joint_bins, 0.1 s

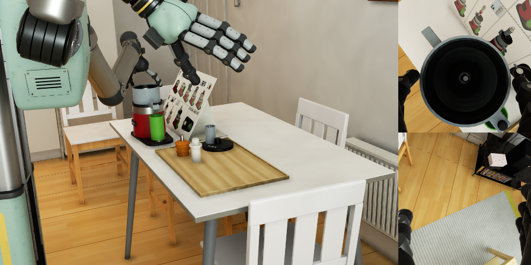R joints 160 -6 97 137 68 17 -167, 393 -462 528, 67 2 -74, 44 -81 38, 126, tips 0 -75 145, 23 74 147, 0 74 147, -23 74 147. L joints 18 31 66 84 18 -89 64, 313 869 245, 23 45 -86, 89 -46 -1, 116, tips 0 70 146, 23 -83 143, 0 -63 147, -23 -82 143. Torso joints 809. Base. Camera 238 -1326 680, 13 95 -30, 99 -15 -5

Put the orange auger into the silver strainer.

128 128 128 128 128 128 128 255 128 128 128 128 128 128 128 128 128 128 128 128 128 128 128 129 128 127 128 244 128 127 127 128 126 127 128 128 128 128 125 126 128 128 128 128
